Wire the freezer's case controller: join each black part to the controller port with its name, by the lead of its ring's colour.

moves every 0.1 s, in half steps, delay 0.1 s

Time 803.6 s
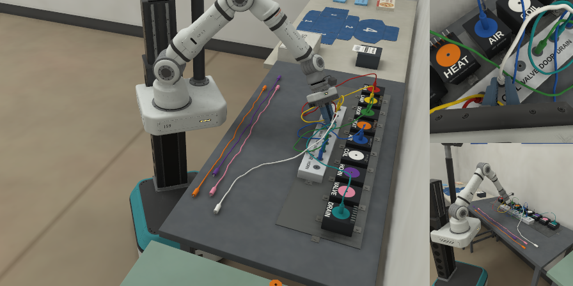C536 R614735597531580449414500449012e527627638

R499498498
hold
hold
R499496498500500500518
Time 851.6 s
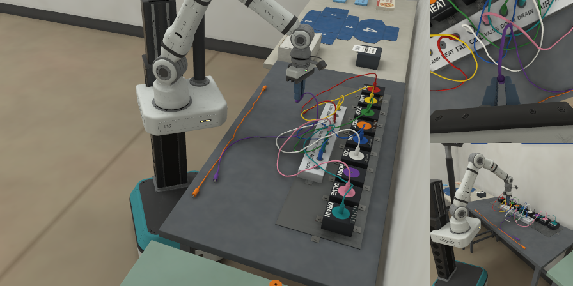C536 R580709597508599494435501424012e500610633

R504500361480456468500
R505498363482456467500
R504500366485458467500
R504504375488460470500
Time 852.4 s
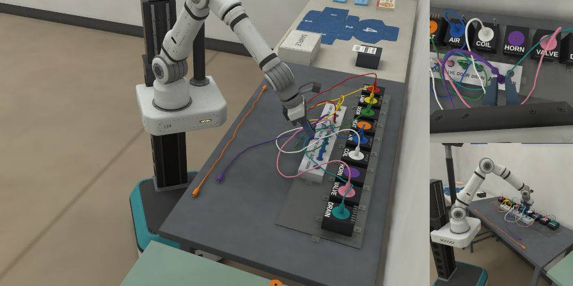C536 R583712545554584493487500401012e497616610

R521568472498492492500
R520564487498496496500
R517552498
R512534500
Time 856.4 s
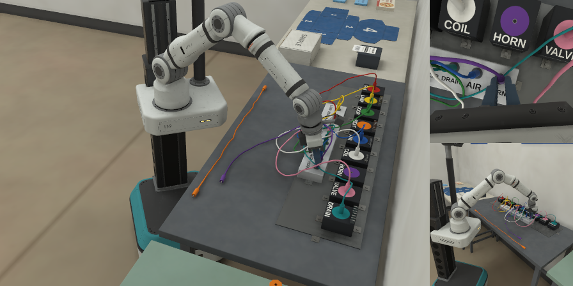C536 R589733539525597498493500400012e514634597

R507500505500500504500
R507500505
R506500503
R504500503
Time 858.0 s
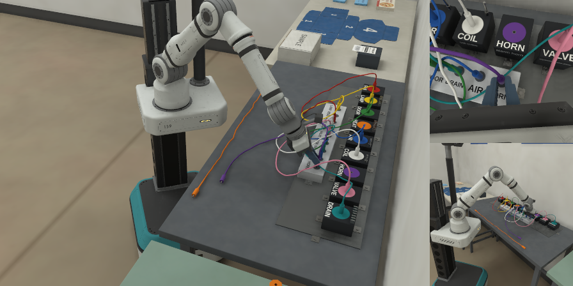C536 R589733540560580497493502400012e506629596

R495502496513500470500
R496502497516500471500
R496502497516500471500
R494502497513500474500
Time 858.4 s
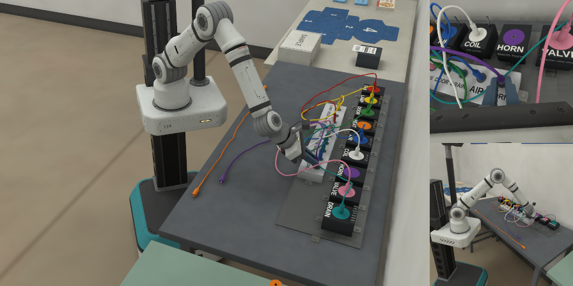C536 R588733539576565505494514401012e503631591

R496502497511500478500
R497500499507500487500
R500500500
hold
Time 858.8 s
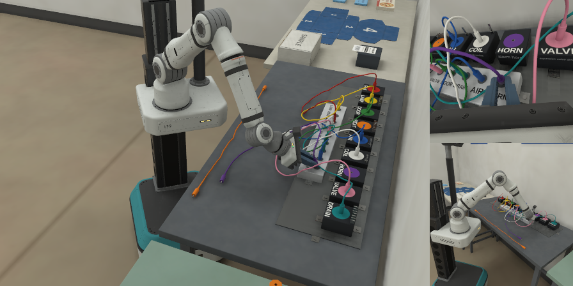C536 R587734538583554509497521402012e502635586

hold
R498502501503500494500
R496506502507500487500
R496508500507500487500
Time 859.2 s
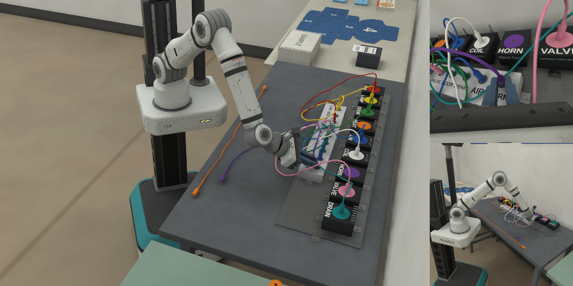C536 R587734539585552510497523403012e502635586

R497506499506500490500
R500504500
hold
hold
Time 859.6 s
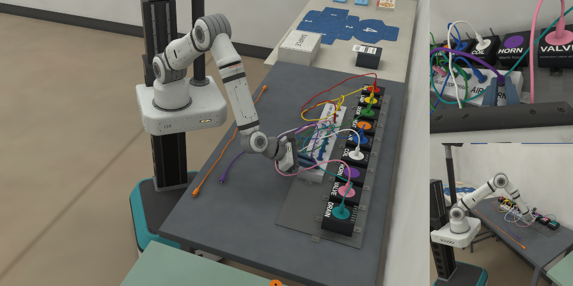C536 R586735538588546512499526403012e502638583

R503498501496500509500
R505494502492500518500
R504490503487500526500
R503488501483500527500
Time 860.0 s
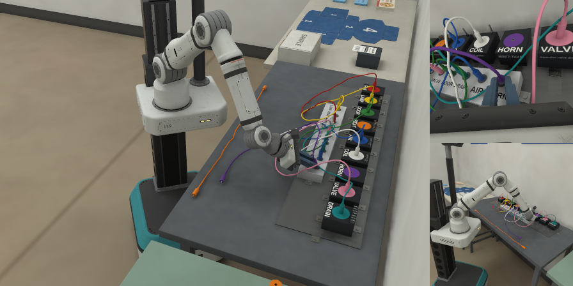C536 R587734539584554509497522402012e502636585

R499490498482500530500
R496494497482500533500
R495496498482500535500
R495496498484500534500
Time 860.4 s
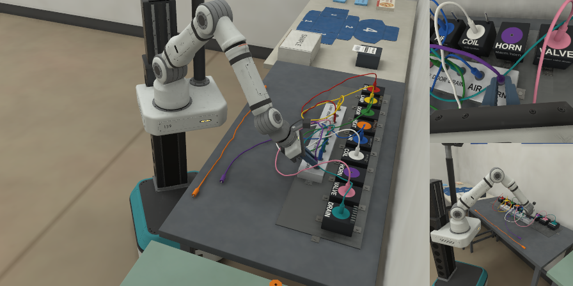C536 R586733538569572501493508401012e503630592

R496496497491500534500
R499500494497500536500
R502502495500498538500
R503504496503500539500
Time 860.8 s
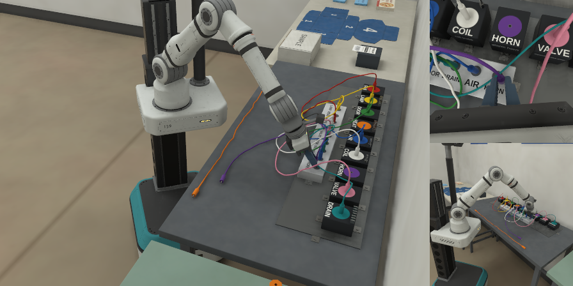C536 R586732537548588497493500400012e506628596

R504504498503500539500
R504504498503500539500
R504504498501500540500
R506506499501500540500
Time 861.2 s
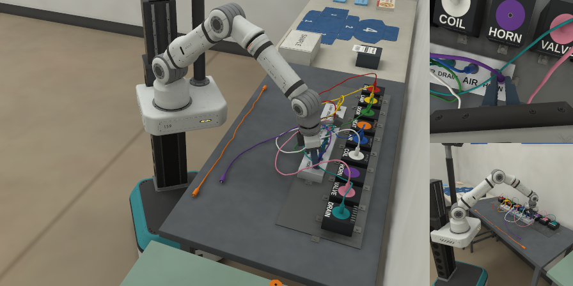C536 R587733537521598499493501400012e514634596

R507506501502500538500
R508506502503500535500
R507506501503500530500
R505506502501500527500
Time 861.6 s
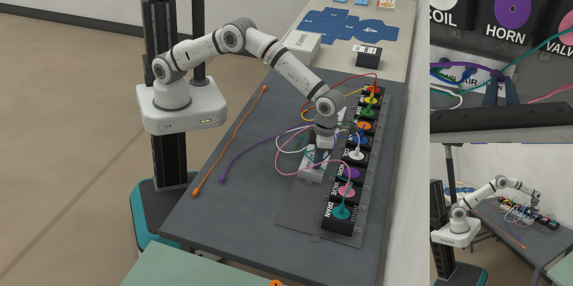C536 R588734537493600500493500400012e524645594

R503506501501500515500
hold
R501502502500500500500
hold
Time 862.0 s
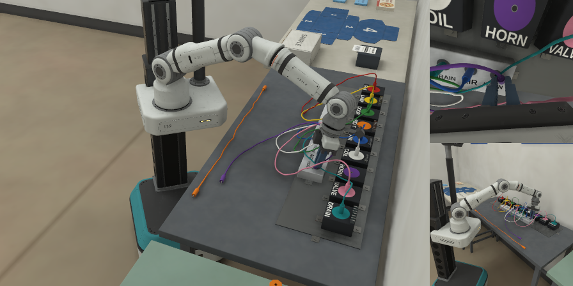C536 R589734537483599501492500400012e529653593

hold
R504504503501500502500
R506504503503500505500
R513506507503500505500
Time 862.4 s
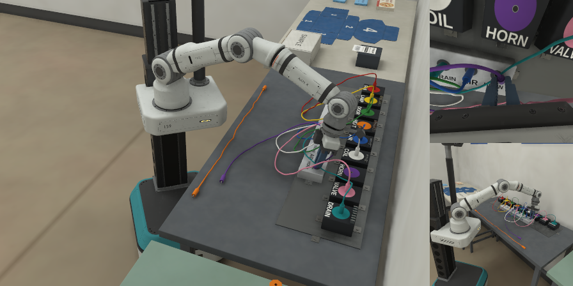C536 R589734537481598501493499400012e529654593

R515504507502500504500
R515504507
R515502507
R510500506500500496500
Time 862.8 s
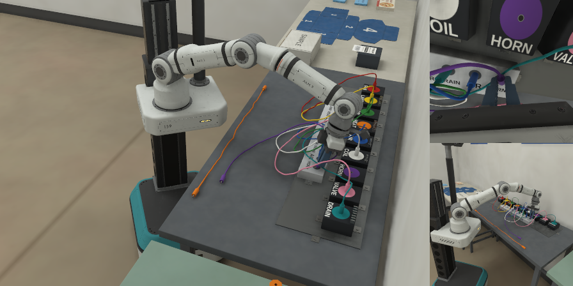C536 R592735538478598502492500400012e532659593

R505500504499500494500
R501500502498500488500
R498498501498500480500
R496498502500500475500
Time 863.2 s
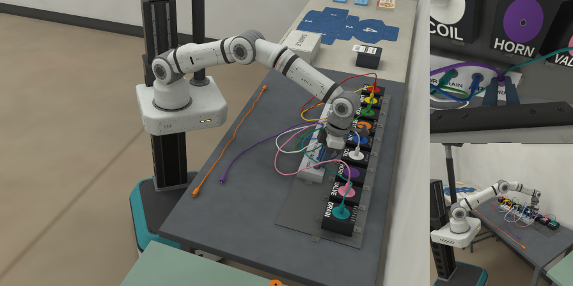C536 R593735539485599501493500400012e531656594

R496500500498500471500
R493500499498500467500
R491500500498500467500
R489500501499500469500
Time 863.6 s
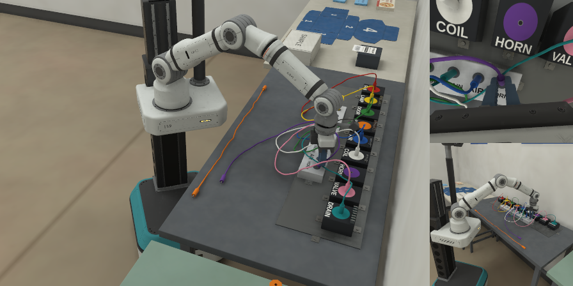C536 R592735539509600500493500400012e523644595

R489502501497500470500
R489502501497500470500
R489504501498500471500
R487504500500500470500
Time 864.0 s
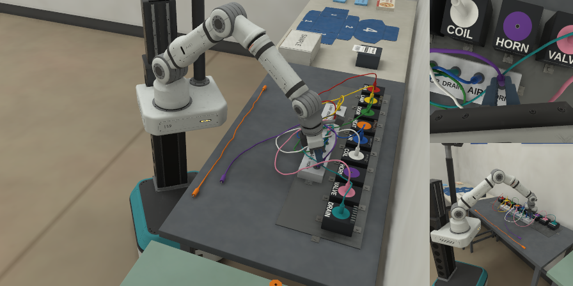C536 R591734540533594497493499400012e515634597

R487506500500500470500
R487508500498500471500
R487508500497500474500
R488510500499500485500
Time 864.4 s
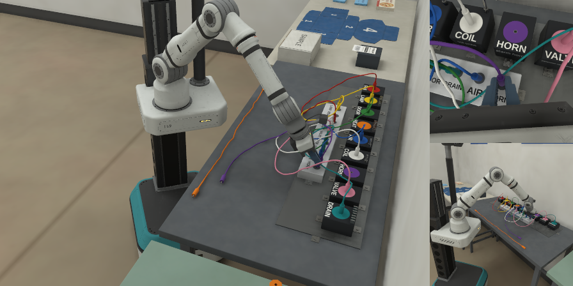C536 R590734540556583496493500400012e508630596

hold
hold
hold
R494506501501500497500
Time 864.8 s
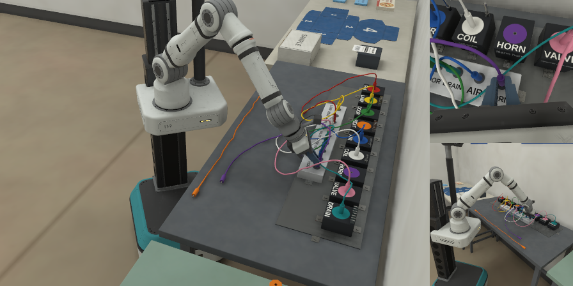C536 R590734540561579496493500400012e507629596

R494506501499500489500
R496504500499500485500
R496504500499500482500
R496504502499500482500
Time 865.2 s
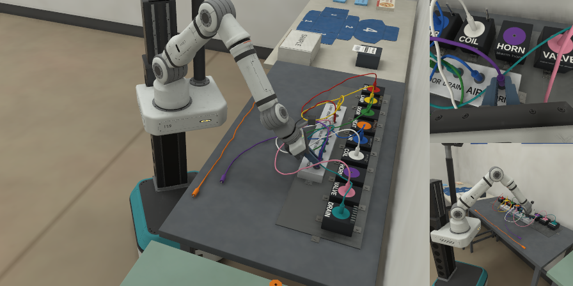C536 R589734540569572495493500400012e506629595

R498504501499500485500
R500504500501500493500
R500504500
hold
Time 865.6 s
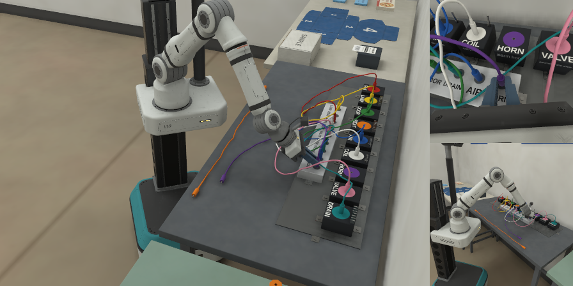C536 R589734540575565494492500400012e504630593

hold
R500508500
R500514500
R500522500
R500528500
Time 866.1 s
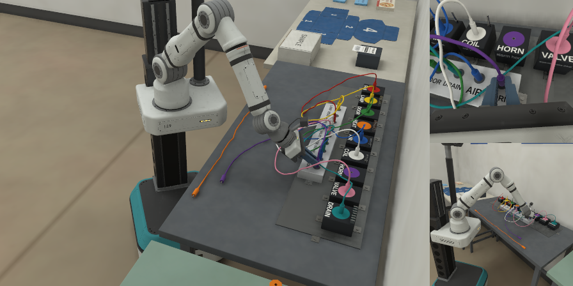C536 R589735540576565494492500400012e504630593

R500526500
R500530500
R500532500
hold
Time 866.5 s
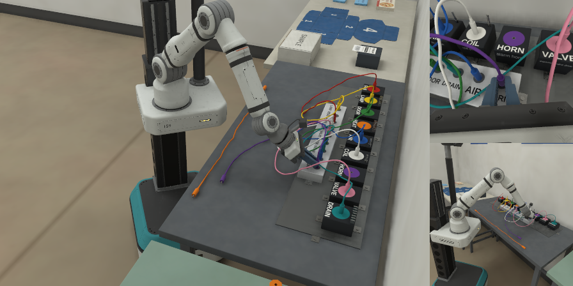C536 R589735540577564494492500400012e505631592

hold
R500524500
R500516500
R500508500
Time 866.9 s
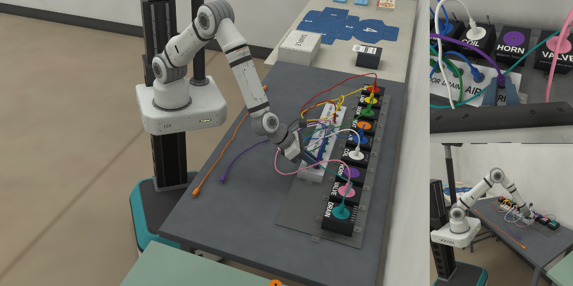C536 R589735540577564494492500400012e505631592

R500500500
hold
hold
R500500500500500500517
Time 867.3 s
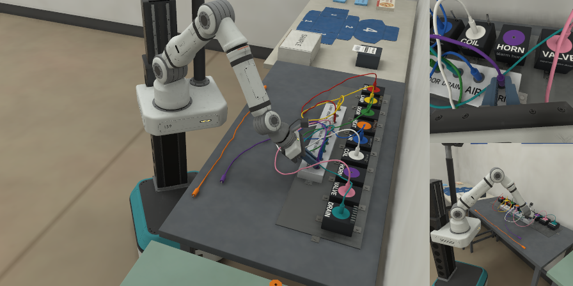C536 R589735540575566494492500400012e505630593

hold
hold
hold
hold
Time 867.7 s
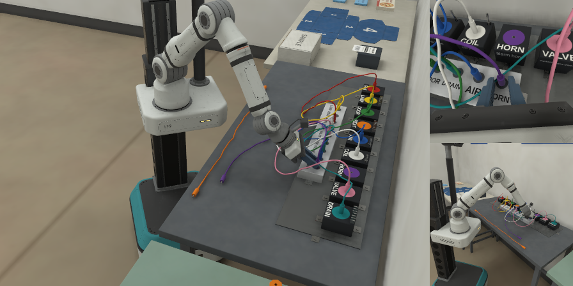C536 R589736540575566494492500400028e505630593

hold
R500498500
R496492500
R489484501
R479468503
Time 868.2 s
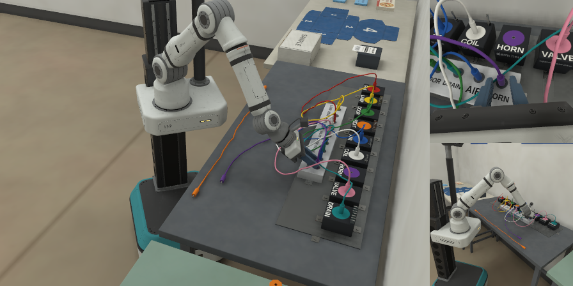C536 R588734540575566494492500400029e504630593

R468450504
R456428503498498501500
R447416504499498503500
R443414504500494509500
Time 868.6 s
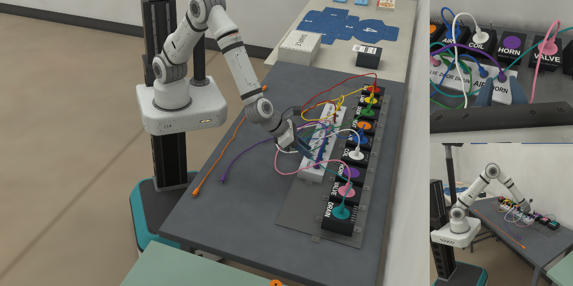C536 R580722540575566494493500400029e498623598

R441422505501488515500
R439438506501480527500
R438454507500472537500
R438472507496466548500
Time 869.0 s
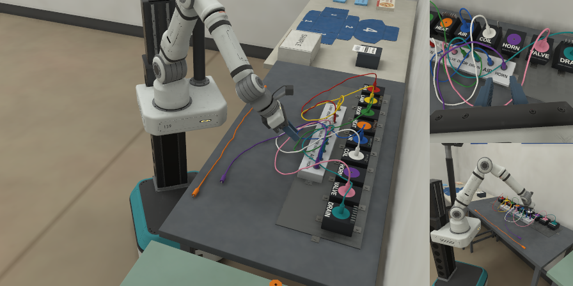C536 R567707542565576502504500400029e488614606

R437486505493460554500
R437494505488458557500
R434496504482456560500
R433494507477456558500
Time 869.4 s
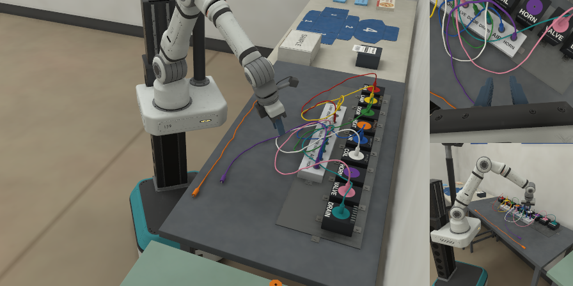C536 R553704543529595509532499405029e488613608

R435496506473456556500
R437498505470456553500
R437504505466456550500
R437516505461456546500
